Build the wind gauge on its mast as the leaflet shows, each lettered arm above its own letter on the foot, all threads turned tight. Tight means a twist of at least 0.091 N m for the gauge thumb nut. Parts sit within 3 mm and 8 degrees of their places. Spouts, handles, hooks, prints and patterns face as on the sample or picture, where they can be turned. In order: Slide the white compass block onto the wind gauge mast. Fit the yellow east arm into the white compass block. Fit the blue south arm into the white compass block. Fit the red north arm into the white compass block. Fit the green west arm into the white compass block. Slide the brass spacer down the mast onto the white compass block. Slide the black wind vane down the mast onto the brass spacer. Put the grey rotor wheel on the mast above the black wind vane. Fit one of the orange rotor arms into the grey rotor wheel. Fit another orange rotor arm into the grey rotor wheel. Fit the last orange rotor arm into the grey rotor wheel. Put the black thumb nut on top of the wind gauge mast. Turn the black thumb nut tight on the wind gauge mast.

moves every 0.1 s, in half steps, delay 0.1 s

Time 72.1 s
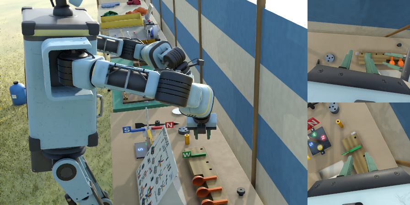C524 R537695594510589545597500477036e505606510 L537677633545590498496500400036e463632691

R523514458502538498500 L504598460500486502500
R519518455500538500500 L503600464499486504500
R519514455500540498500 L502598468500486502500
R519514457502540498500 L500582478500490502500
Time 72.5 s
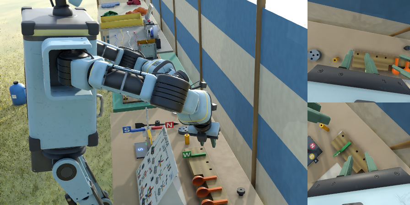C524 R542699585523588541587500450036e501608504 L538699624542591503507500400036e462640677

R519516455502538498500 L500558490500494500500
R517518454502538498500e482518478 L500532498
R515518456500540498500e483518482 L498514498
R514516458500538498500e483520482 L500502500
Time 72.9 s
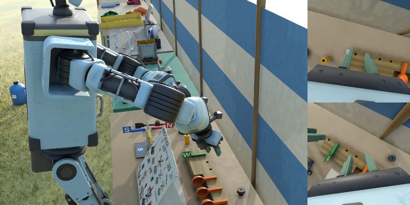C524 R545702575535587533569500427036e497613499 L538710622542591505510500401036e461643672

R514518458502536498500e485520485
R512518462502532498500
R509508475500522498500
R505504487498512498500
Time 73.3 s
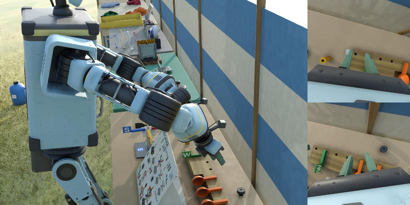C524 R548706566544587524549500413036e494616496 L538710622542591504510500401036e461643673

R503502495
R500502498500502500500
hold
hold
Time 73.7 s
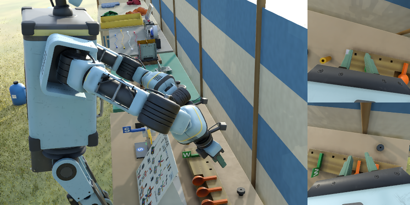C524 R549706565545586522545500411036e494617496 L538710622542591504510500401036e461643673

B499498500
B497492499
L500500498 B495483497
B493477496
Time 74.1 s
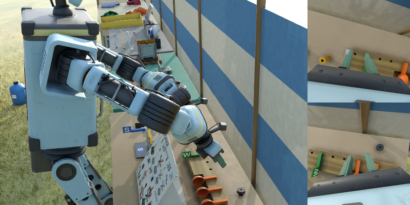C524 R548706563545587522545499411036e493617492 L538710620542591504510500401036e461643669

B492476497
B494480498
B497488498
hold
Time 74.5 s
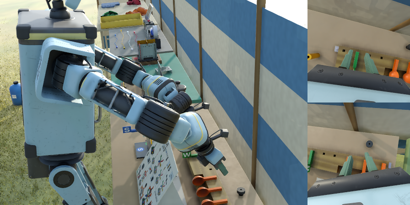C524 R548706551545586522544500410036e492617483 L538710608542590504509500400036e462643659

hold
hold
hold
hold
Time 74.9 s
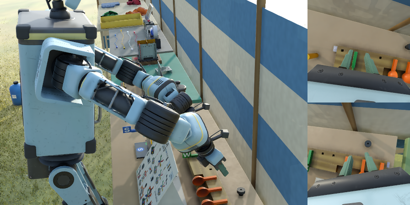C524 R548706552545586522544499410036e492617483 L538710609542591504509500400036e462643660

hold
hold
hold
L502512502
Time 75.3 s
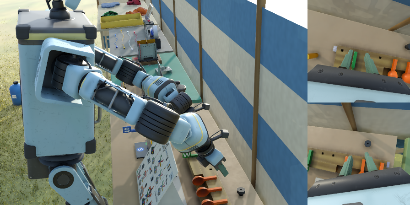C524 R548706551545586522544499410036e492617483 L538710608542591504509500400036e462643660

L501526506500498500490
L501542508
L501550506500498500500
L499546504
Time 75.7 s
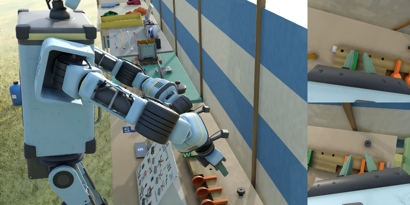C524 R548706551545586522544499410036e492617483 L539716610542591504510500401026e461645657

L500532500
L500516500
hold
hold
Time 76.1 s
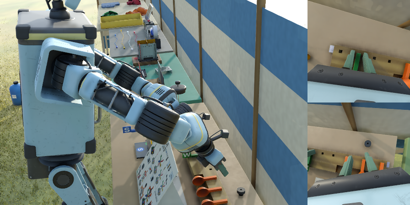C524 R548706551545586522544499410036e492617483 L539722610542591505510500401026e460646654

L500500500500500500474
hold
hold
hold
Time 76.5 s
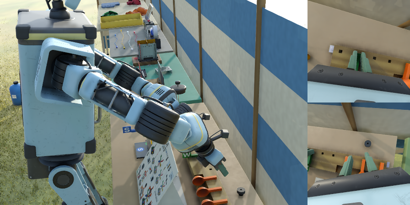C524 R548706551545586522544500410036e492617483 L539722610542591505510500401011e460646654

hold
hold
L500486500
L498470502500502500500
L492450509500512500500
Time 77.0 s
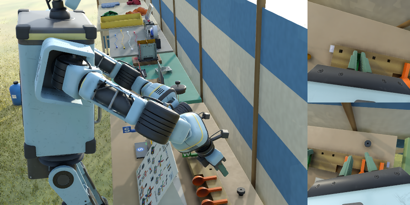C524 R548706551545586522544500410036e492617483 L539719610542590504510500400011e460646656

L482438519500522500500
L472434529500532500500
L463440536500536502500
L458444541500538502500
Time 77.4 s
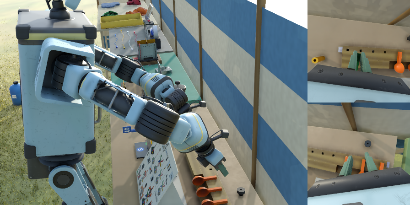C524 R548706551545586522544500410036e492617483 L533706615542591496489500401011e459642675

L454448542500540500500
L451452544500540500500
L449456545500540500500
L449458545498540500500
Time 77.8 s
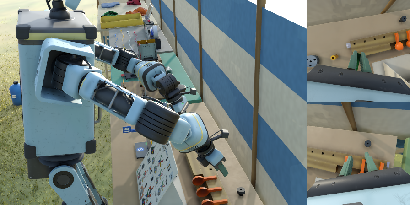C524 R548706551545586522544500410036e492617483 L523695624539590484461501408011e454637694

L447460547498540502500
L447464547500538502500
L444470549500538500500
L440476548500540500500
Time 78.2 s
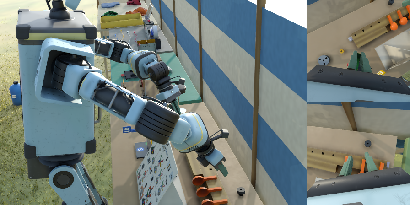C524 R548706551545586522544500410036e492617483 L511687634533591473436500423011e445630710

L440480548500540500500e453464558
L438488548500538500500e450466552
L436494547500538500500
L435504545500538502500
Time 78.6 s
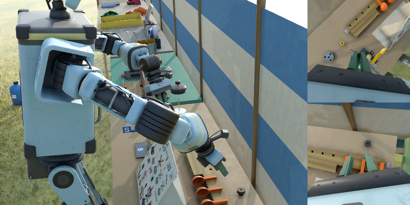C524 R548706551545586522544500410036e492617483 L497684645524591465417501445011e433623721

L436514539500538502500
L435524531500540500500
L437534519500540500500
L450542497500538500500
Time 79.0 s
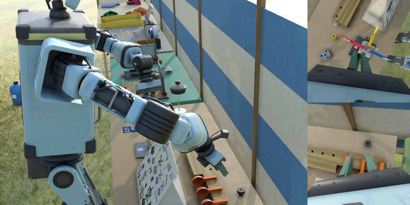C524 R548706551545586522544500410036e492617483 L483689652512591460404500471011e423622727

L468544478500532500500
L485536471500522500500
L495526473500510500500
L499512484500504500500
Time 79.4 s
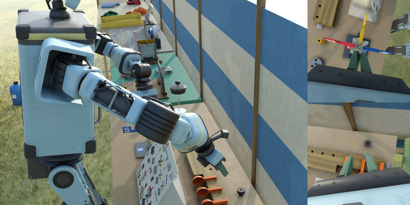C524 R548706551545586522544500410036e492617483 L479697646505591458401500488011e426626724

hold
L502500500
hold
hold
hold
